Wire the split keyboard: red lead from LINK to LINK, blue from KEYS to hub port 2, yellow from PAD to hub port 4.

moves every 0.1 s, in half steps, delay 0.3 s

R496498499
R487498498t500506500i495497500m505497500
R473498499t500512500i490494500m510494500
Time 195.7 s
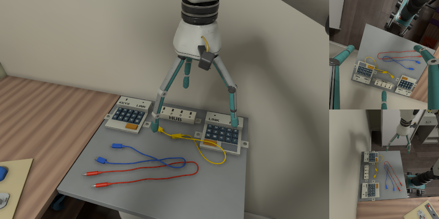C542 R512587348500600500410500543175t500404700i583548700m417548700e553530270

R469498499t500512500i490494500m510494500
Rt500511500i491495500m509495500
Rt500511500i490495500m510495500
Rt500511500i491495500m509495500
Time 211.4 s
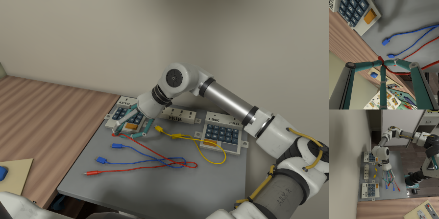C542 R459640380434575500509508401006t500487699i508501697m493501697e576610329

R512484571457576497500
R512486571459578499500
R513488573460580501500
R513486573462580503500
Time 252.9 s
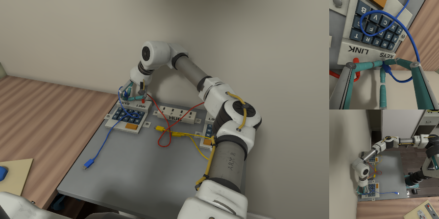C542 R455655445454585526421448531011t500488699i511502697m488502697e541605355

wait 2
R498506498t500491501i507510503m494509503
R497496496t500488500i510512503m492511503
R497492494t500486501i510513503m491511503
R497490494t500485502i505505501m495504501
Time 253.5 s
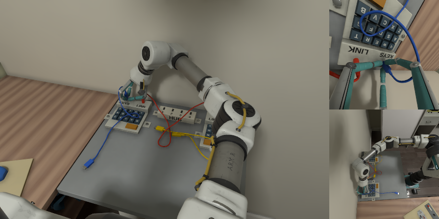C542 R455655445454585526421448532011t500488699i511502697m488503697e541605355

R499494494t500488502i500499500m500499500
R499494496t500491502i498496500m502497500
R503486493m502497499
R508472488t500494502
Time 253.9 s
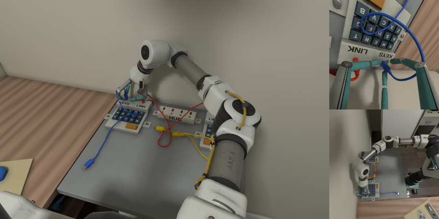C542 R454654444455585526421448532034t500480698i521514700m480514700e541604355

R515454481t500497502
R518434477t500504500
R520418462502498500500t500507499
R515406445502492500500
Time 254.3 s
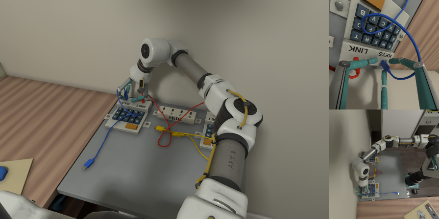C542 R455653444455586526421449532034t500471700i519510700m482510699e542603354

R507410426509462492500t500504499
R497420415516430485500
R488440417521402482500t500501500
R481458428526392483500
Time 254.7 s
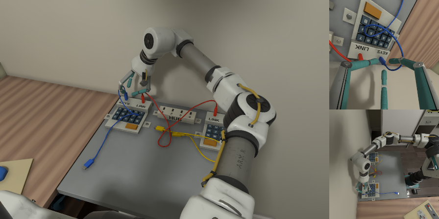C542 R459640438455585526420448531030t500477700i519510700m482510699e548597352

R479476439527386489500
R479486447528386495500
R477492449528384499500
R477496451529386505500
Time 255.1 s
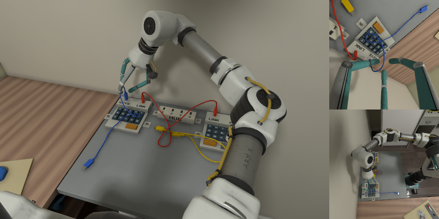C542 R458628423453587513412455482029t500479700i519510700m482510699e550593351

R476498453528386509500
R476502455529386515500
R476504457530386521500
R476508457529388525500
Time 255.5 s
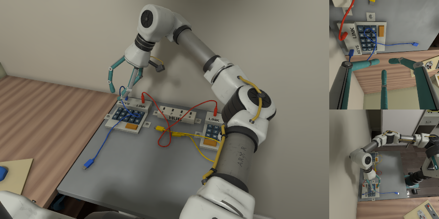C542 R454626413451587494446465424029t500479700i519510700m482510699e545594354

R477512459528390532500
R475514460529392536500
R475516460528392542500e463516510
R475516460528394546500e467504510
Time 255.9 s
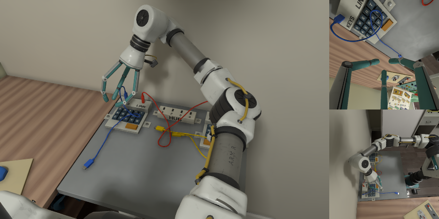C542 R451627404452584476511478403029t500479700i519510700m482510699e538597356

R475520460527396550500e467500510
R473522460526400554500e467504508
R473526460523402561500e467506508
R473530460521404565500e465508508
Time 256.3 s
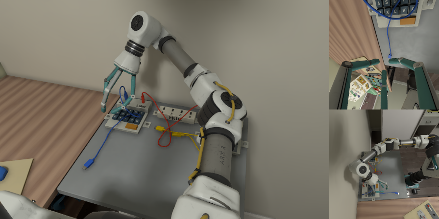C542 R447630396454578458571503429029t500479700i519510700m482510699e531600358

R473534460522408569500e463516508
R473538460521410574500e458524505
R470546458520414578500e456534504
R470554458518416580500e452538502
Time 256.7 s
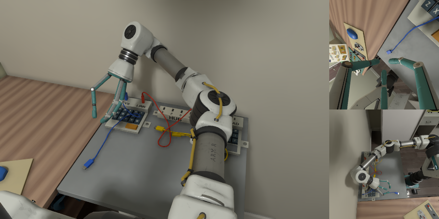C542 R443634388458570442590540483029t500479700i519510700m482510699e526601360

R470568458515426577500e453550500
R471578460512438569500e457548499
R478580467506460548500e469546497
R484572478504478526500
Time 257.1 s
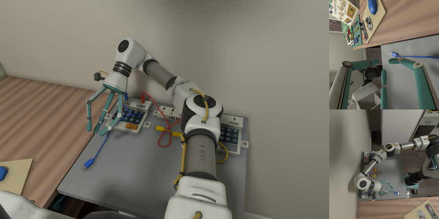C542 R439641380463559428559574531029t500479700i519510700m482510699e519606360

R492550487502492510500
R495530493
R497514496
hold
